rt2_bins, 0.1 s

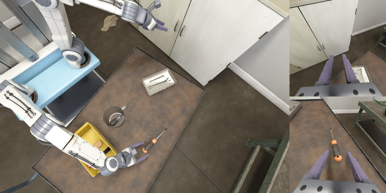R 937 93 675, 30 64 -71, 93 -36 7, 60. L 567 592 940, 26 73 -63, 94 -34 0, 28. Camera 881 82 1539, -18 26 -95, 71 70 6

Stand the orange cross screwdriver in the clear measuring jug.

0 128 128 128 128 128 128 62 127 128 133 128 128 128 165
